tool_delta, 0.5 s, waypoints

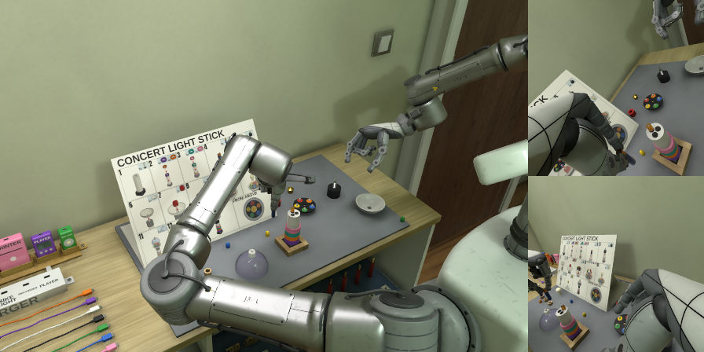R 286 770 1125, -43 71 -56, -80 0 60, 33, tips 13 17 134, 17 85 135, 7 47 80, -11 43 71. L 46 796 974, -1 100 4, 2 4 -100, 0, tips 17 -38 134, 18 -59 135, 7 -49 68, -11 -47 60. Base. Camera 986, 2 59 81, 100 -3 0

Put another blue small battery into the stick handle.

R499500500500500500499t500500500i500500500m500500500r500500499 L566467496500501517501t501486496i502512495m500500501r500500500 B501500500
